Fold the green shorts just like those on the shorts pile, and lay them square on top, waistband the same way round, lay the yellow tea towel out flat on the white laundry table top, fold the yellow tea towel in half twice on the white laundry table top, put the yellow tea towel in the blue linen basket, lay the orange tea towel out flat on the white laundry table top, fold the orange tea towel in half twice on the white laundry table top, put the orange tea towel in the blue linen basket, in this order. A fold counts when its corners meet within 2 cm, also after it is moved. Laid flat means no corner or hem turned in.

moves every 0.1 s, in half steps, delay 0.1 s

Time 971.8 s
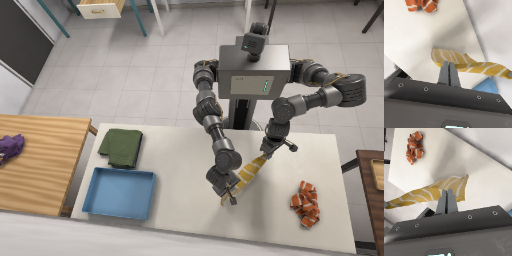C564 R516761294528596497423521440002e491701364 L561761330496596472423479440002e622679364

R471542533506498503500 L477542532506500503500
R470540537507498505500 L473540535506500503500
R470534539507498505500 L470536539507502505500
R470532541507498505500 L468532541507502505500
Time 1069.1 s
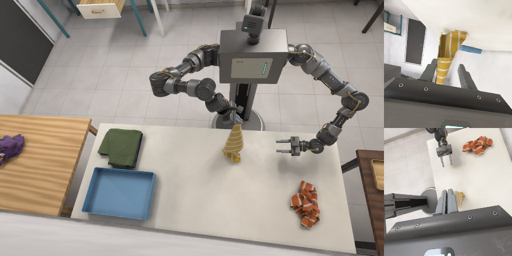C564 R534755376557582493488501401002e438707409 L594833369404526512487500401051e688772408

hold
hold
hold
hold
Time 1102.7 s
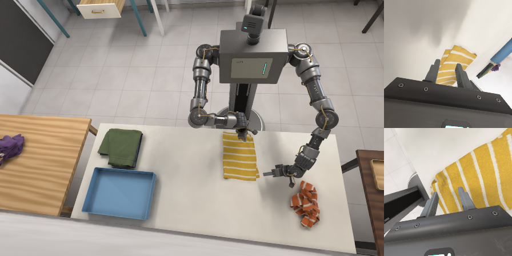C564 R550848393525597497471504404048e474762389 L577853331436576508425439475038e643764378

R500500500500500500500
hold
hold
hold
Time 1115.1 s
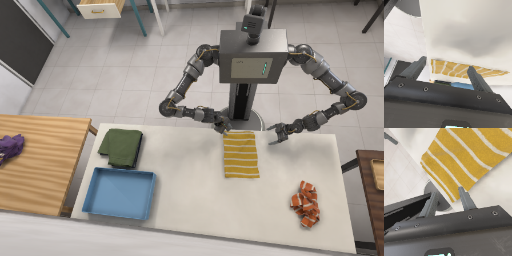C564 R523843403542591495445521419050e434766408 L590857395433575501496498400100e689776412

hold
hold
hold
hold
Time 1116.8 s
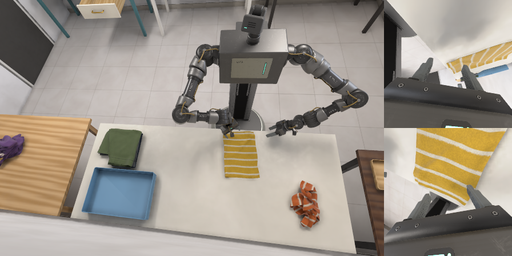C564 R531848400525597496412521456088e456766395 L591858405430571504454459422070e692775416

R512514497509526509500 L502502518474526505500
R510514499505522510503 L500502520474526503494
R510512497503520510500 L500502520474528503500
R512510495503520510504 L500502518474528505495
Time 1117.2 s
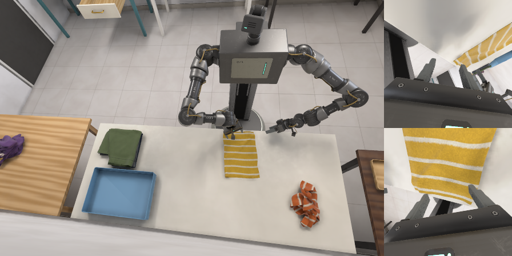C564 R533851399518598497405517474095e464767392 L591858409429570505441444441058e693776417

R512510495503520510500 L498504520474526505500
R512512497503520510503e545488485 L496504520474526505497
R510512497505520510500e543488488 L496502519474526505500
R508514497503520510503e541486488 L494502517474526505500
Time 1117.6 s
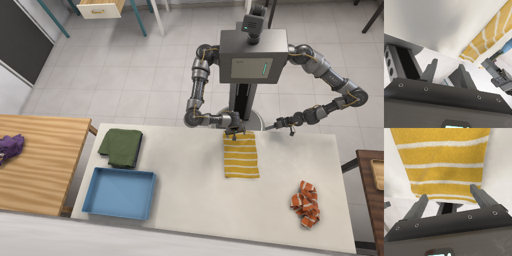C564 R536854398511599498401511489102e473765390 L591859413428569506434433465050e694777419

R506518497503520510500 L494506517474528505500
R506520497503520510503e540498494 L491506513474528505494
R504528500503520510500e536504496 L491508509474526505500
R502536500503516508500e528516501 L490508505476522504496
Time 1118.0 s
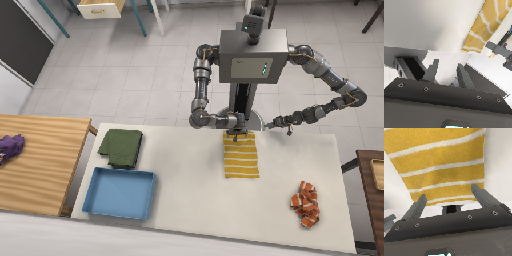C564 R537858398503600499400503504108e481765389 L589860416427568507432427493044e693779419

R500542500503510506500e517530506 L490508503484516504500
R500542500 L490508503490508501500
R500528502
L498502500
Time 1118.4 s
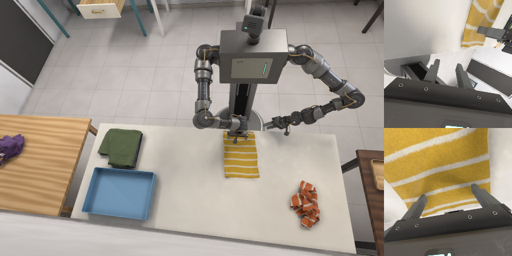C564 R537866398500600501401500511108e484771390 L588862417426567507433426507040e691780418

R500500500
hold
hold
hold
hold
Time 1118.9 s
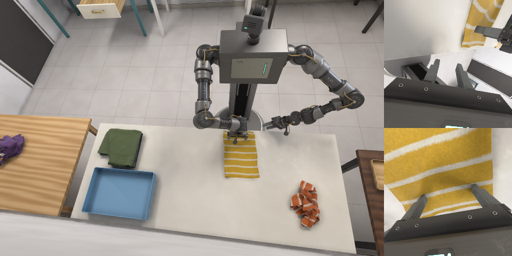C564 R537867398500600501401500510108e484771390 L588862417426567507433426507040e691781418

R500502500
hold
R500504500
hold
R498504502 L500500500500502500500
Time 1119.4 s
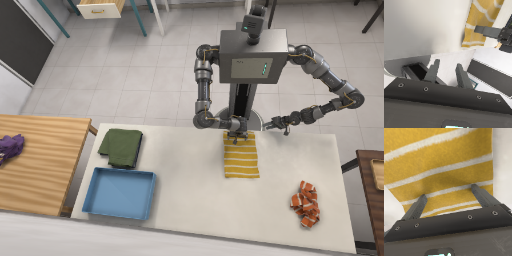C564 R537867398500600500401500510108e484771390 L588862417426567507433426507040e691780418

R501504506
R501502512
R502502520
R500502522
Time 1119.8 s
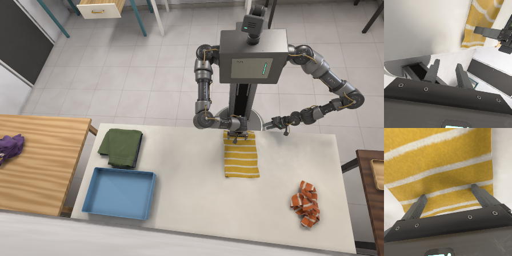C564 R538867400500600500401500511108e484771390 L588862417426567508433426508040e691780418

R502502524
R502502522
R502502522
R500502522
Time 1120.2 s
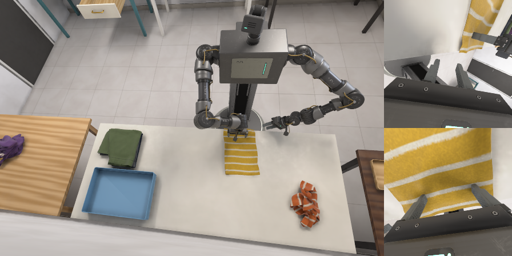C564 R538867404500600500401500511108e485773391 L588862417426567508433426508040e691780418

R500502522
R502502522
R502502522
R502502522
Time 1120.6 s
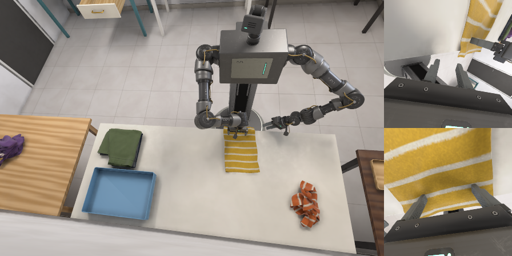C564 R539867408500600500401500511108e486774391 L588862417426567508433426508040e691780418

R502502518
hold
hold
hold
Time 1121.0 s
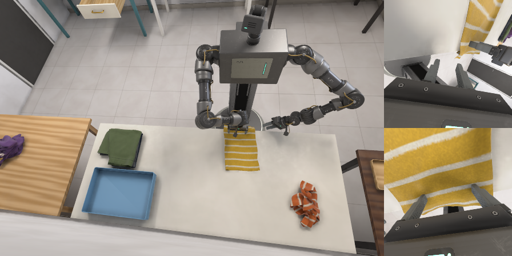C564 R539867410500600500401500511108e486774391 L588862417426567508433426508040e691780418

R500482500500498500494e505476491
R498464502500498498500e504452483
R489454507499500486500e461454488
R473456515497502474494
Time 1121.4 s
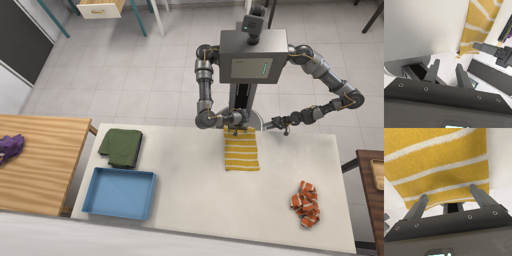C564 R538861411504600500401504510102e484768389 L588862417426567508433426508040e691780418

R450462521497502468500
R430470527497500466494
R423478532497500466500
R423484534497502466494
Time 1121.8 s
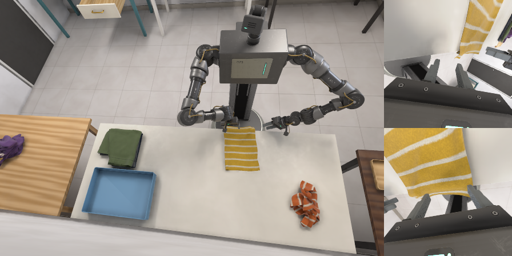C564 R525854416527596497404527510090e451768398 L587862417426567508433426508040e691780418

R425492534497502466500
R427500531498500464494
R430508527496500462500
R434514523496498462494
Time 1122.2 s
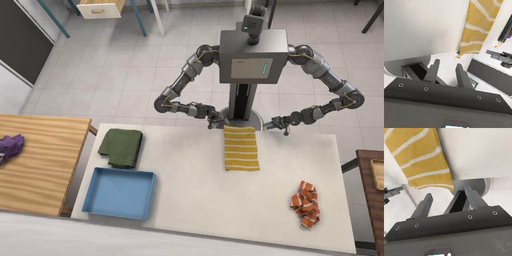C564 R510854423550586495414551510078e416773431 L587862417426567508433426508040e691780418

R436522520496498462500e427486632 L500500500
R439528518494498462494
R449528515495500468500
R463524512496500478494
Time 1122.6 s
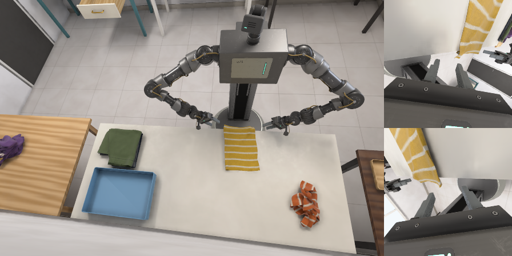C564 R498859427571571493430571507066e404771453 L587862417426567508433426508040e691780418

R480514506499500488500
R494506501500500496494
R502500500
R502500500500500500494
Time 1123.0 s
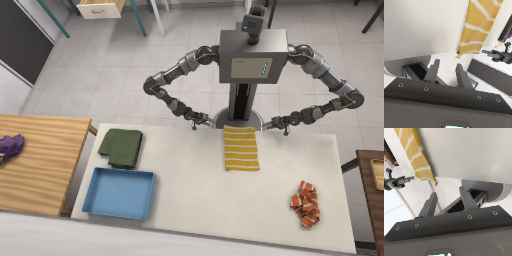C564 R495861427574567492434575507054e404771456 L587862417426567508433426508040e691780418

hold
R500500500500500500494
hold
hold
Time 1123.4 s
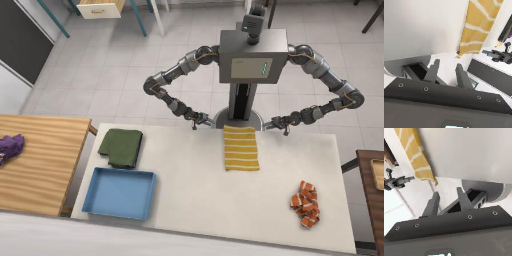C564 R495861427574566492434575507042e404771456 L587862417426567508433426508040e691780418

R502500500
R502500500
hold
R500500500500500500497
hold
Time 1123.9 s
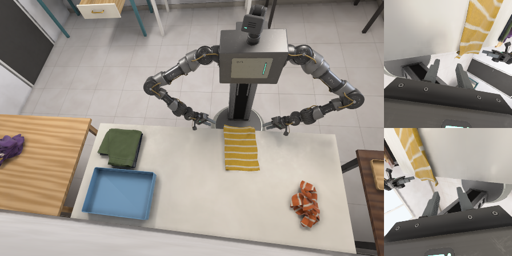C564 R496861427574567492434575507042e404771456 L587862417426567508433426508040e691780418

hold
hold
hold
L501502506506494499503
L501504512512486501506
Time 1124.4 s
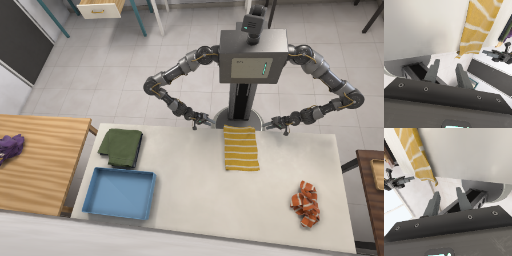C564 R496861427574567492434575507039e404771456 L587862417426567508433426505040e691780418

L502508520518480502500
L500510524522474502504
L501510526524472502500
L501510526524472502504
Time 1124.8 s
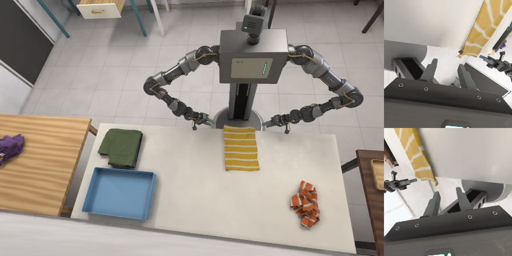C564 R496861427574567492434575507039e404771456 L588864422424565505435426483050e693783423

L500510524524472500500
L500510522524472500504
L500512520526472501500
L500512516526472501503
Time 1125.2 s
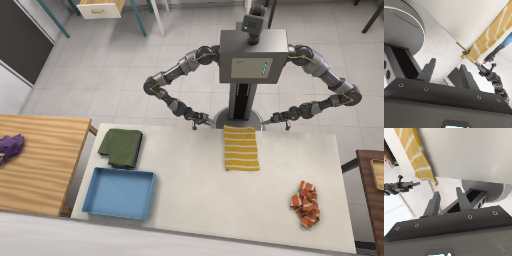C564 R496861427574567492434575507039e404771456 L588866426424565501441432456058e694786427

L499512512524472502500
L497512512524472504503
L497512510527472505500
L499512508525474506500
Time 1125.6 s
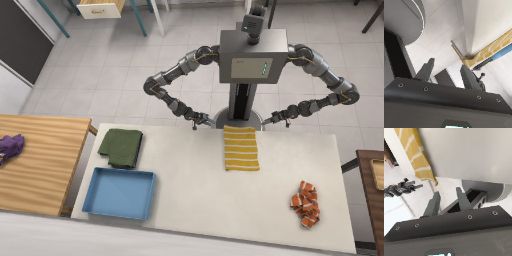C564 R496861427574567492434575507039e404771456 L587869429422563497454441433064e694789431

L499512508525474506500
L497512510527472505505
L497512508527474505500e495514509
L497514506525474506500e495514509
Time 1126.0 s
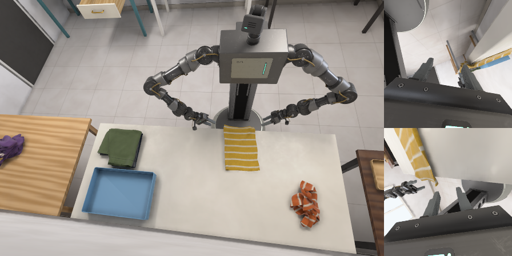C564 R496861427574567492434575507039e404771456 L587871431421561494471454416069e693792434

L497514506525474506500e495516513
L495512509525472508505e496516517
L497512506525472508500e496516517
L497514506525474506500
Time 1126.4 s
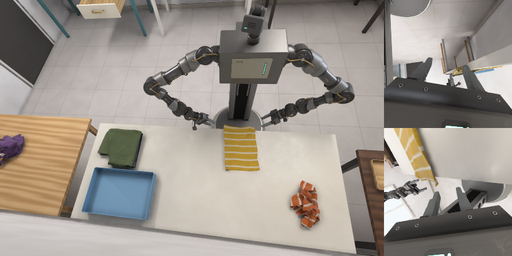C564 R496861427574567492434575507039e404771456 L586874432420558489491470405074e692795437

L496514504527474505500
L494514505527474505505
L494514503525474506500
L494514503525474506500
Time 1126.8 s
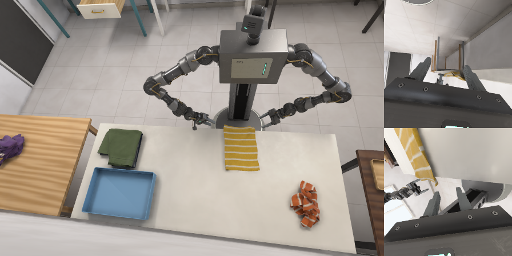C564 R496861427574567492434575507039e404771456 L585877433420558485511489401079e691799440

L496510502521478506500
L498508502515484505500
L498504498506492501500
hold
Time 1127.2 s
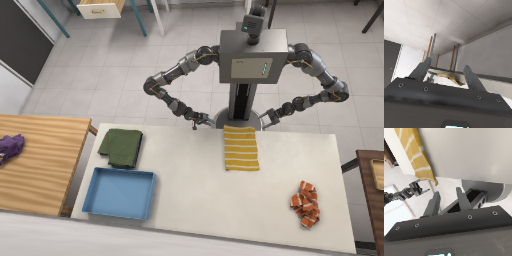C564 R496861427574567492434575507039e404771456 L584879433420557481523500403079e690801442

hold
L500500502500500500500
R502498500
R506498499 L500496500494502499500
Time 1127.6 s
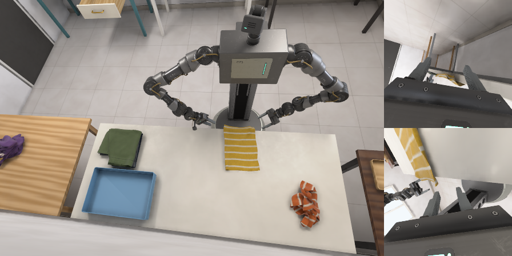C564 R496861427574567492434575507039e404771456 L584879433420557481523500403079e690801442

R512498497 L498492500486504497497
R520496496 L496488500476506496500
R524494496 L492486501468506497496
R526496495 L490484501466508497500
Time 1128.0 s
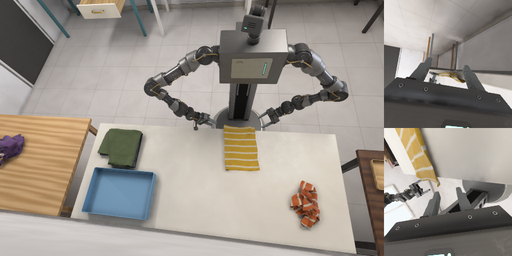C564 R499860426574567492434575507039e405773454 L583877433421555475519484403073e690802445

R526496495 L490484501465508495497
R524498496 L488486499465508495500
R522498496 L486488499465508495497
R522498496 L484488502465508495500
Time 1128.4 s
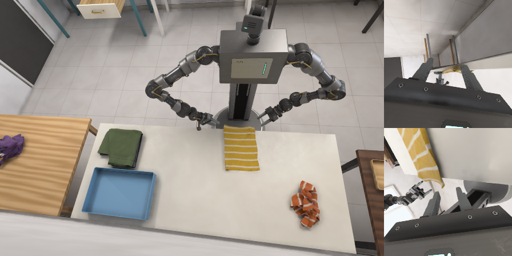C564 R504859425574567492434575507039e407775451 L581874433420551467512460409067e688805449

R522498496 L484488502465508495497e487516509
R520498498500500502500 L484490502465510495500
R518500498 L484490500466508497497
R518500496 L484492502466508497500
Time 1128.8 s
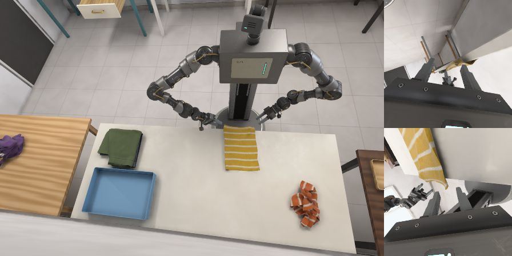C564 R508859425574567493433574507039e408777449 L578872433420545461506440420061e686807450

R516500496 L482492502465508495500
R516500498 L480492500465506493500
R514502499 L481494496467504489500
R512504499e509504485 L477494494467504487500
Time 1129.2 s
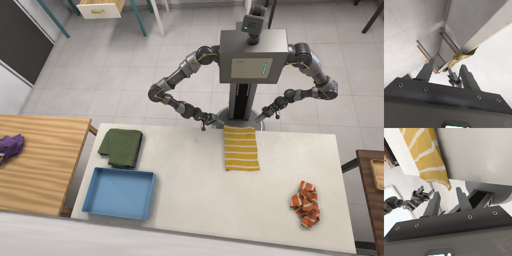C564 R512859424574567493433574507039e410779446 L573870433419537454498420440061e682812454

R510506499 L477494488467502487497
R510508499 L474496484467500487500
R510510499 L472496483467500487496
R510512499 L470496479469502487500
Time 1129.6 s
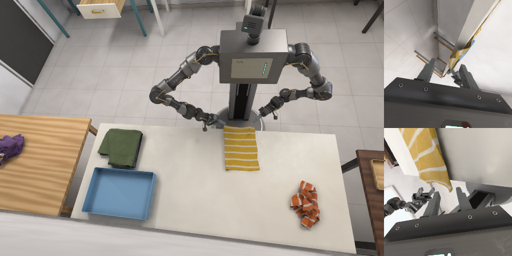C564 R514861424574567493433574507039e412780444 L568869430422532446489409461057e676817456

R512514499 L465496475469502487500e461526492
R514516499 L463498472471502487500
R518518498 L459500470475500490500
R522522498 L456504466483500494500
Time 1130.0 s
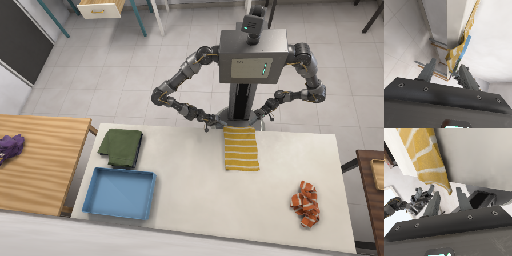C564 R517864424574567493433574507039e414784442 L560869425424527441481404481057e667823455

R528524497 L452506463
R524522498 L461508468
R518516498 L470508477
R510508499 L485504487
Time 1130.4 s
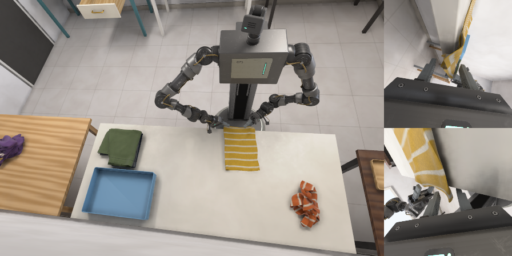C564 R522869423574567493433574507039e418788440 L552870418424526440479403484057e660826452

hold
hold
hold
hold
hold
